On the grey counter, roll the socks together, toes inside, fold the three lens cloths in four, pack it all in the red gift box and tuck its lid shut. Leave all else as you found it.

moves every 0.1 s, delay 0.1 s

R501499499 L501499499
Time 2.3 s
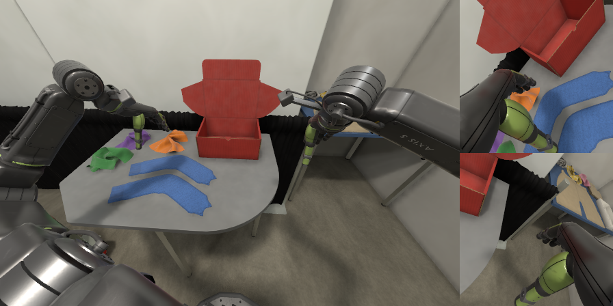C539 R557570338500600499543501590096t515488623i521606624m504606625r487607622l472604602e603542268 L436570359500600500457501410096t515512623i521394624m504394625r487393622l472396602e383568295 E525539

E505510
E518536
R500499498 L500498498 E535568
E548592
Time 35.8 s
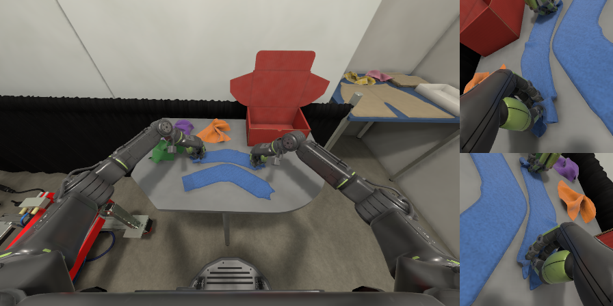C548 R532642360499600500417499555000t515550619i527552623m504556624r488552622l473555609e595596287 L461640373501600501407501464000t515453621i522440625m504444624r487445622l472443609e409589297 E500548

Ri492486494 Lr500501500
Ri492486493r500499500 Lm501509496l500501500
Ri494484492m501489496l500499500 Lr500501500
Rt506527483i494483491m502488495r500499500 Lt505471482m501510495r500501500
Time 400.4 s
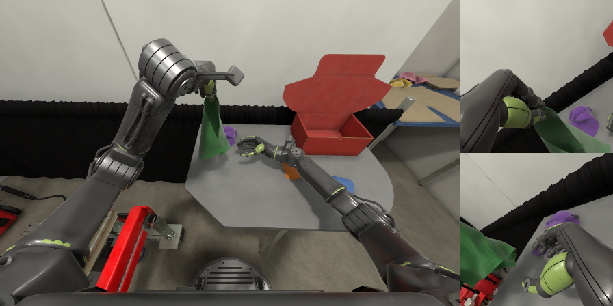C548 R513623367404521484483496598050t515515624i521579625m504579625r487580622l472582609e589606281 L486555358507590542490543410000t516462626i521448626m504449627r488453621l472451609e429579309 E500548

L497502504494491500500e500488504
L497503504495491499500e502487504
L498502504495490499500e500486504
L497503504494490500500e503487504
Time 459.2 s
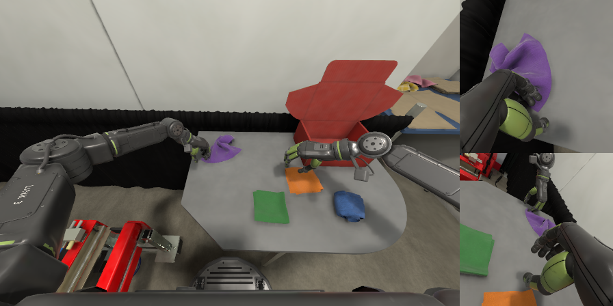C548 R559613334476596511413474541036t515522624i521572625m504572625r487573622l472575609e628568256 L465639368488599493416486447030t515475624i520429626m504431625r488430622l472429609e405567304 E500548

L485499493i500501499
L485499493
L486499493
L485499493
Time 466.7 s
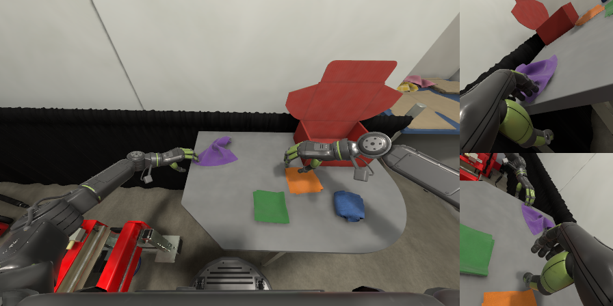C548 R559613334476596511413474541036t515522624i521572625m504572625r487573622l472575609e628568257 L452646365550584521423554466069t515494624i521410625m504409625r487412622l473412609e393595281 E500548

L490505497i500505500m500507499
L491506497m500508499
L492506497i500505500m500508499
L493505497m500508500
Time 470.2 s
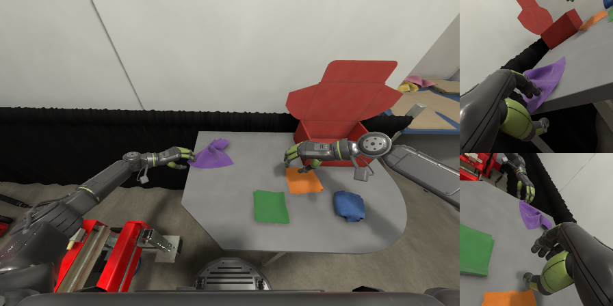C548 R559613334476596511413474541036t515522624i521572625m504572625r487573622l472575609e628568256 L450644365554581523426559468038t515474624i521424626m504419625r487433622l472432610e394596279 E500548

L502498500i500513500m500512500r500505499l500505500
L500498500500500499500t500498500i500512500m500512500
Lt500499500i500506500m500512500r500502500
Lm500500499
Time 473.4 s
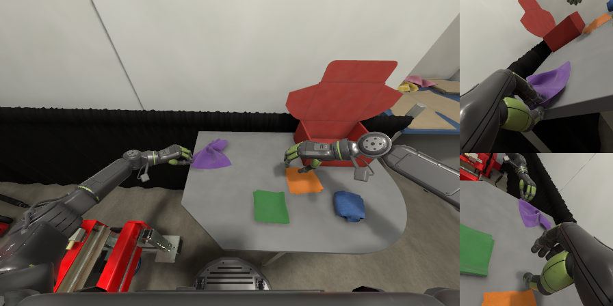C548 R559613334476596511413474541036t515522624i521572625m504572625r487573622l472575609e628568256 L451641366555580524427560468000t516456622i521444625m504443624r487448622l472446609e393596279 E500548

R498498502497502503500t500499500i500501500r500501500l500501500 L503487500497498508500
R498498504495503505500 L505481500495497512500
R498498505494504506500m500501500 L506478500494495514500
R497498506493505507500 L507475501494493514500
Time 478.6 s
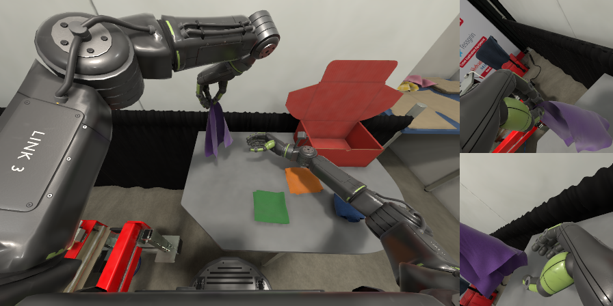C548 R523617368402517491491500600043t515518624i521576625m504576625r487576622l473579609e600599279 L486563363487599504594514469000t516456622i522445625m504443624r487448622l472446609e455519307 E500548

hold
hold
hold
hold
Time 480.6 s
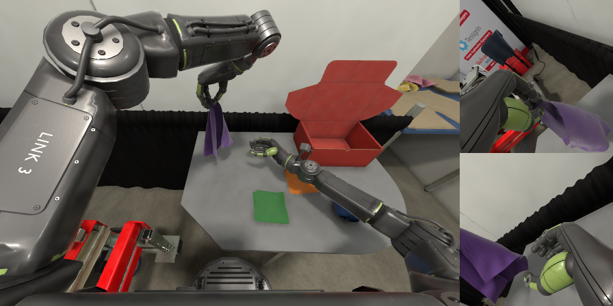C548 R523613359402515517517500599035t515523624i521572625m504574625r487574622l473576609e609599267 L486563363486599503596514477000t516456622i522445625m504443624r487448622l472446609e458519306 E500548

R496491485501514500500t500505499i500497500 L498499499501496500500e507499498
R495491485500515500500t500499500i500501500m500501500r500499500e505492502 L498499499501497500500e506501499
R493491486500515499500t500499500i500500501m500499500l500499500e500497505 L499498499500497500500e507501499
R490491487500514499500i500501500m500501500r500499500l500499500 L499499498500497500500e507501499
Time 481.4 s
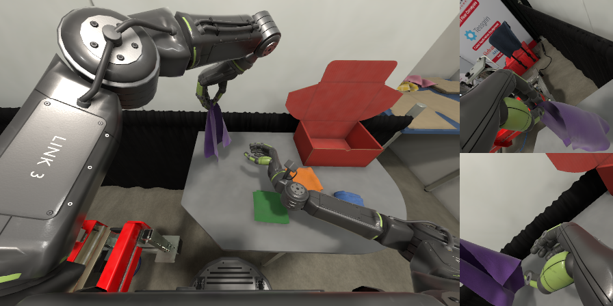C548 R519607349419516556556499583030t515526624i521569625m504572625r487571622l473573609e609599267 L486563363486599502598515487000t516456622i522445625m504443624r487448622l472446609e463518305 E500548

R487493492500511498500i500501500l500499500 Le504501499
R490494495500508499500 L498499499500499500500
R495497497500504499500m500499500 L499499498
hold
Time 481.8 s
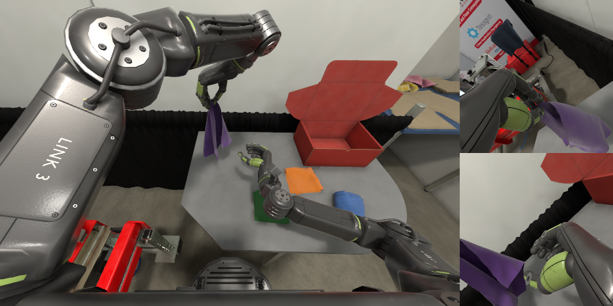C548 R514605347430519569569497572030t515525624i521569625m504570625r487570622l472572609e599607271 L486563363486599502598515489000t516456622i522445625m504443624r487448622l472446609e465518304 E500548

hold
hold
hold
hold
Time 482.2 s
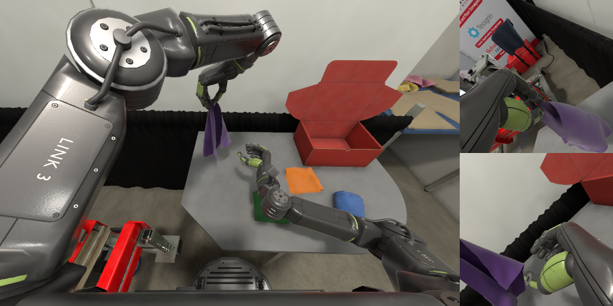C548 R514604346430519569570497571030t515524624i521570625m504569625r487570622l472572609e599607271 L486563363485599502598515489000t516456622i522445625m504443624r487448622l472446609e465518304 E500548

hold
hold
hold
hold
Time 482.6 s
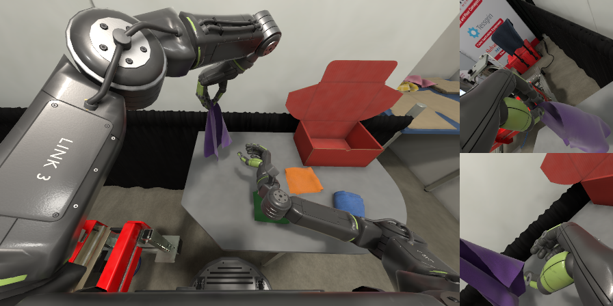C548 R514604346430519569570497571030t515524624i521570625m504569625r487570622l472572609e599607271 L486563363485599502598515489000t516456622i522445625m504443624r487448622l472446609e465518304 E500548

hold
hold
hold
hold
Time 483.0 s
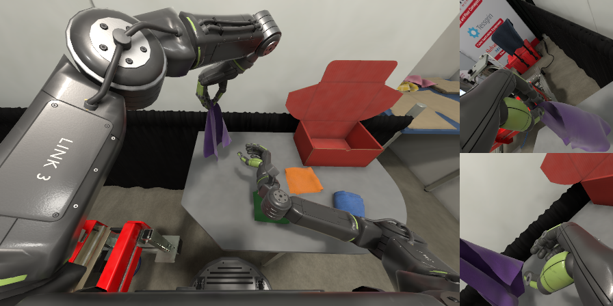C548 R514604346430519569570497571030t515524624i521570625m504569625r487570622l472572609e599607271 L486563363485599502598515489000t516456622i522445625m504443624r487448622l472446609e465518304 E500548

hold
hold
hold
hold
hold
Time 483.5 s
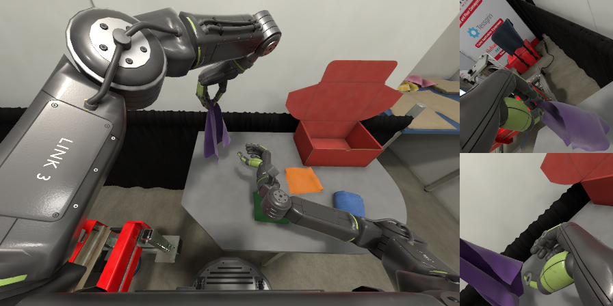C548 R514604346430519569570497571030t515524624i521570625m504569625r487570622l472572609e599607271 L486563363485599502598515489000t516456622i522445625m504443624r487448622l472446609e465518304 E500548

hold
hold
R496498498500503500500
R493497497500506499500i500499500r500499500
R489496497500508498500t500504500i500497500m500499500
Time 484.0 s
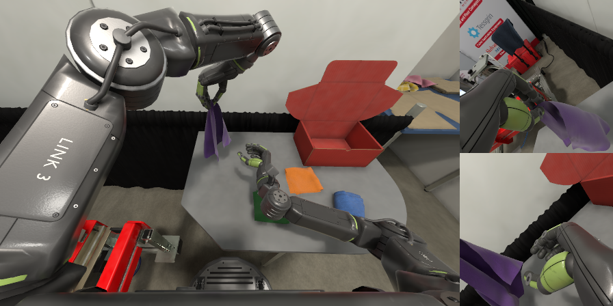C548 R514604346432519570571497570030t515524624i521570625m504569625r487570622l472572609e598608271 L486563363485599502598515489000t516456622i522445625m504443624r487448622l472446609e465518304 E500548

R487496497500509498500t500499500i500499500m500501500l500499500
R485497497500510498500t500505499i500497499m500499500
R485498497500511498500t500499500i500500499m500500501
R484498498500511498500i500501500m500499500
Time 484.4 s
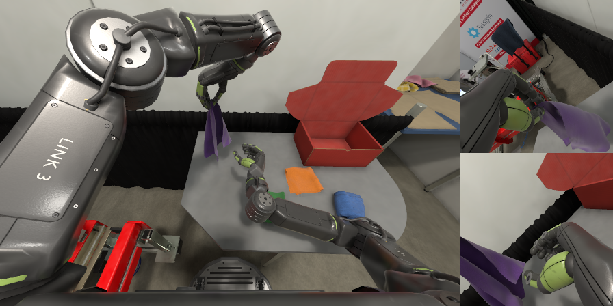C548 R509603346442521579580495560028t515526624i521568625m504569625r487569622l472571609e586613274 L486563363485599502598515489000t516456622i522445625m504443624r487448622l472446609e465518304 E500548

R483499500500511498500r500499500l500499500
R481500503499512498500t500503499i500498500m500499499e461505510
R481500506499511499500t500499500i500501500e461502511
R483501508500508499500t500505500i500498500m500498500
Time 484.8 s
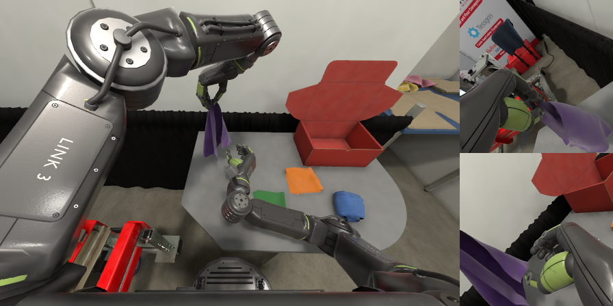C548 R503604347457523587589493546027t515526624i521568625m504568625r487568622l472571609e570618277 L486563363485599502598515489000t516456622i522445625m504443624r487448622l472446609e465518304 E500548

R486502510500504499500t501510498i500496499m500497499
R489502512t501516496i500492498m500496499
R491503513t500496501i500502501m500501501
R493503515
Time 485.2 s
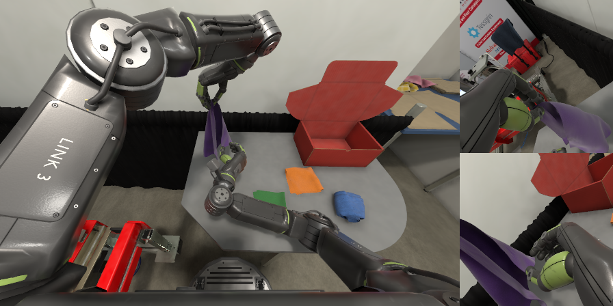C548 R497605352464524590592492539011t516538621i521562624m504565624r487568622l472570609e559617281 L486563363485599502598515489000t516456622i522445625m504443624r487448622l472446609e465518304 E500548

R493503517500500500500t499488503m500503501
R496503514i500502500
R498502510
hold
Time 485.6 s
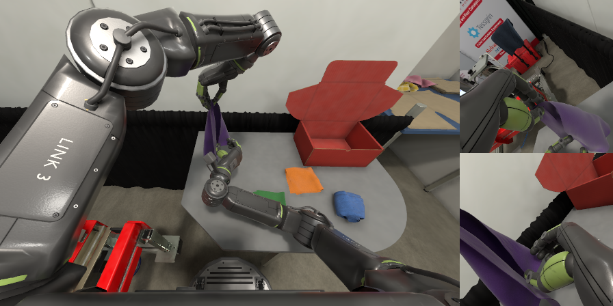C548 R495607359464524590592492539027t515526624i521568626m504568625r487568622l472570609e556616282 L486563363486599502598515489000t516456622i522445625m504443624r487448622l472446609e466518304 E500548

R499499500
hold
hold
hold
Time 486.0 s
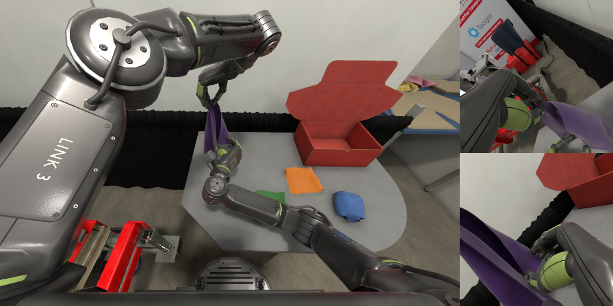C548 R494607360464524590592492539027t515526624i521568625m504568625r487568622l472570609e556616283 L486563363486599502598515489000t516456622i522445625m504443624r487448622l472446609e465518304 E500548

hold
hold
hold
hold
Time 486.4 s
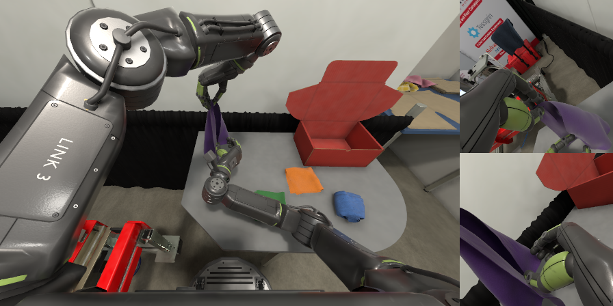C548 R494607360464524590592492539027t515526624i521568625m504568625r487568622l472570609e556616283 L486563363486599502598515489000t516456622i522445625m504443624r487448622l472446609e465518304 E500548

R501498496
R503497492e505499500
R504496488e506500499
R505495486e506502497
R506496485e506503496
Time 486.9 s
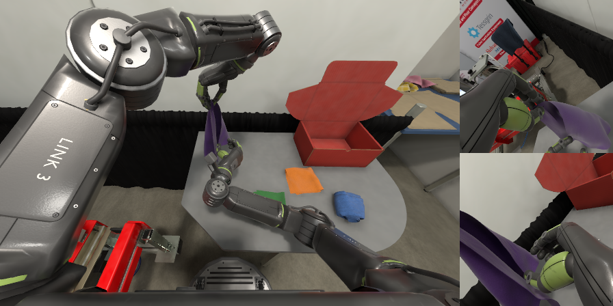C548 R495606357464524590592492539027t515526624i521568625m504568625r487568622l472570609e558616282 L486563363486599502598515489000t516456622i522445625m504443624r487448622l472446609e465518304 E500548

R505496485
R504496488
R503497491
R501498495500500500500
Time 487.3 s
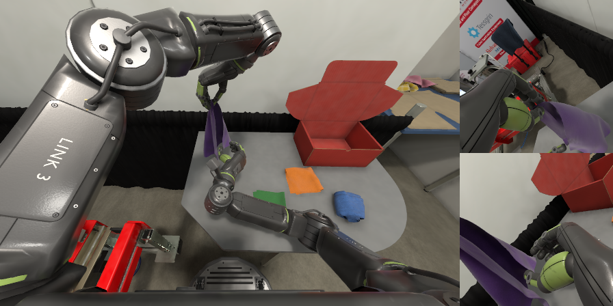C548 R498605351464524590592492539027t515526624i521568625m504568625r487568622l472570609e561618280 L486563363486599502598515489000t516456622i522445625m504443624r487448622l472446609e465518304 E500548

hold
hold
hold
hold
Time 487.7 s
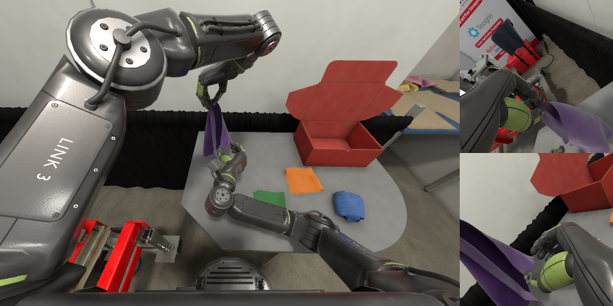C548 R498605350464524590592492539027t515526624i521568625m504568625r487568622l472570609e561618280 L486563363486599502598515489000t516456622i522445625m504443624r487448622l472446609e465518304 E500548

hold
hold
hold
hold
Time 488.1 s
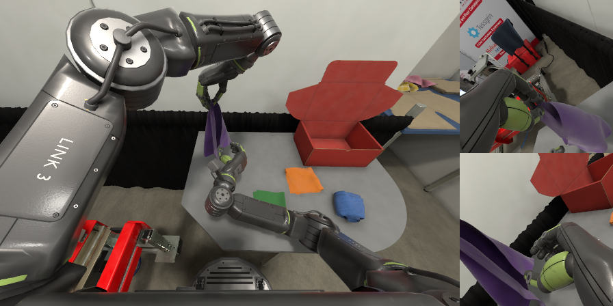C548 R498604350464524590592492539027t515526624i521568625m504568625r487568622l472570609e561618280 L486563363485599502598515489000t516456622i522445625m504443624r487448622l472446609e465518304 E500548

hold
hold
hold
hold
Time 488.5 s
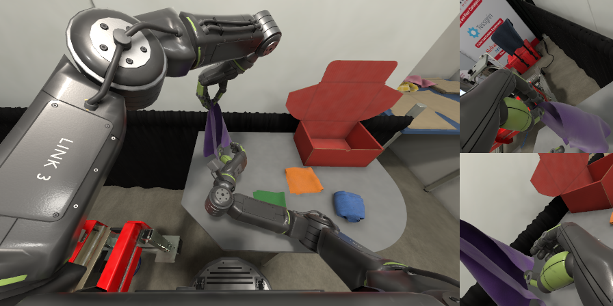C548 R498604350464524590592492539027t515526624i521568625m504568625r487568622l472570609e561618280 L486563363485599502598515489000t516456622i522445625m504443624r487448622l472446609e465518304 E500548

hold
hold
hold
hold
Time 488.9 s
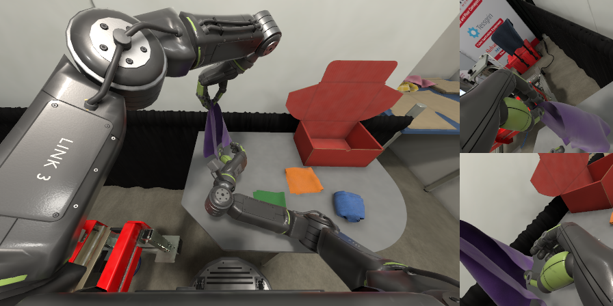C548 R498604350464524590592492539027t515526624i521568625m504568625r487568622l472570609e561618280 L486563363485599502598515489000t516456622i522445625m504443624r487448622l472446609e465518304 E500548

hold
hold
hold
hold
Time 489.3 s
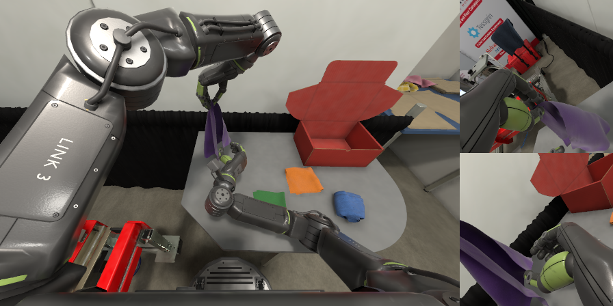C548 R498604350464524590592492539027t515526624i521568625m504568625r487568622l472570609e561618280 L486563363486599502598515489000t516456622i522445625m504443624r487448622l472446609e465518304 E500548

R500499500500501500500t500498500i500501500m500502500r500502500l500502500
R499499501500503500500t500495500i500505500m500505500r500505500l500505500
R499500502500505500500
R498500502500506500500t500495500i500505500m500505500r500505500l500505500
R498500502500506500500t500495500i500504500m500504500r500504500l500504500
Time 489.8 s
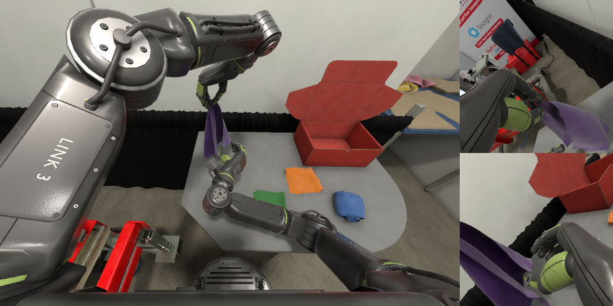C548 R498605351467524591593492535035t515522624i521572625m504572625r487572622l472574609e558618280 L486563363485599502598515489000t516456622i522445625m504443624r487448622l472446609e465518304 E500548

R499500502500506500500t500495500i500504500m500504500r500505500l500505500
R499500502500505500500m500503500l500503500
R499500501500503500500r500502500
hold
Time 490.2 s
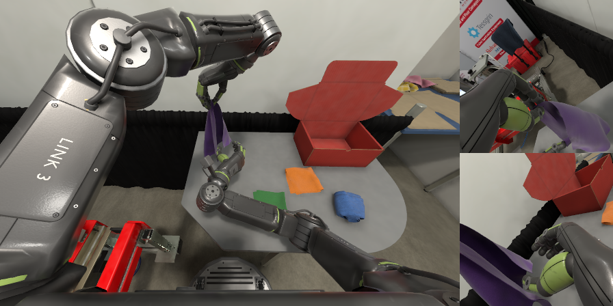C548 R498605352475524594596492527045t515517624i521576625m504576625r487577622l472579609e553618280 L486563363486599502598515489000t516456622i522445625m504443624r487448622l472446609e465518304 E500548

R500499499500501500500
hold
hold
hold
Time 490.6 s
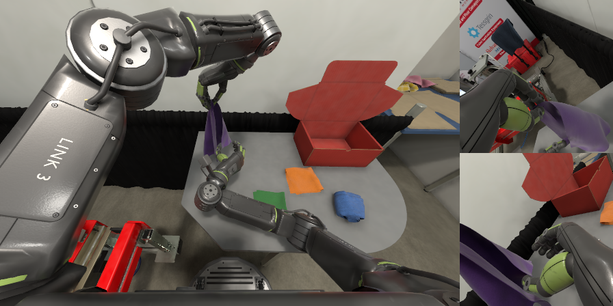C548 R498605353477524594596492526046t515516624i521577625m504577625r487578622l472580609e552618280 L486563363486599502598515489000t516456622i522445625m504443624r487448622l472446609e465518304 E500548

R500499502
R500500504
R499500506
R498500507
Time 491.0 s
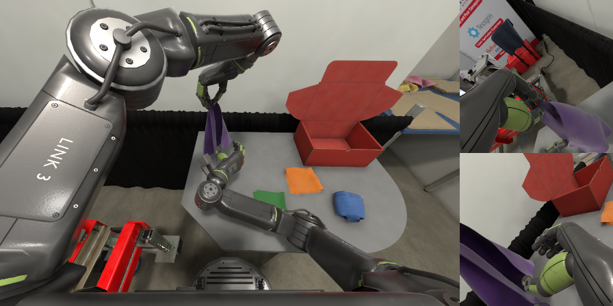C548 R498606354477524594596492526046t515516624i521577625m504577625r487578622l472580609e552617281 L486563363486599502598515489000t516456622i522445625m504443624r487448622l472446609e465518304 E500548

R498500508
R498501508
R499501508e500496506
R499500508
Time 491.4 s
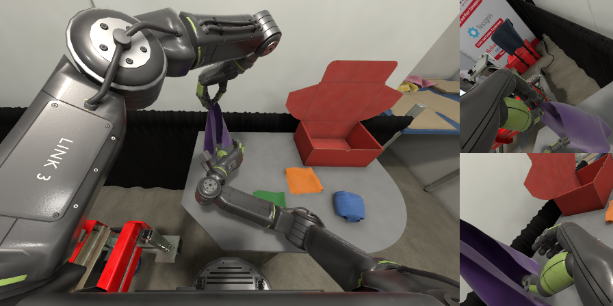C548 R497606357477524594596492526046t515516624i521577625m504577625r487578622l472580609e551617282 L486563363486599502598515489000t516456622i522445625m504443624r487448622l472446609e465518304 E500548

R499500506
R499500503
R500500501
R500499500
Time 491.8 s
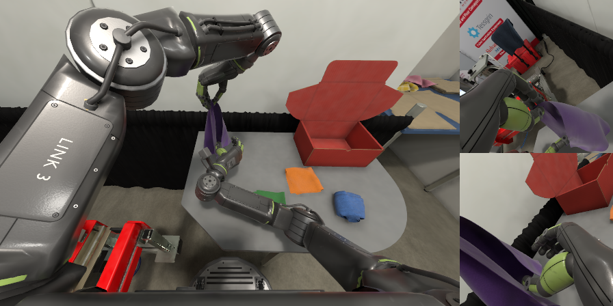C548 R497607361477524594596492526046t515516624i521577625m504577625r487578622l472580609e551615283 L486563363486599502598515489000t516456622i522445625m504443624r487448622l472446609e465518304 E500548

hold
hold
hold
hold
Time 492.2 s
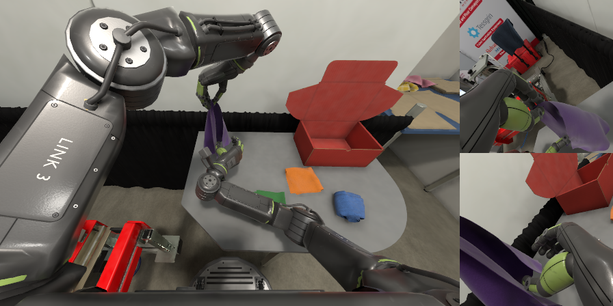C548 R497607361477524594596492526046t515516624i521577625m504577625r487578622l472580609e551615283 L486563363486599502598515489000t516456622i522445625m504443624r487448622l472446609e465518304 E500548

hold
Rt500503500i500497500m500497500r500497500l500497500
Rt500505500i500498500m500499500
Rt500502500i500498500m500498500l500499500
Rl500499500
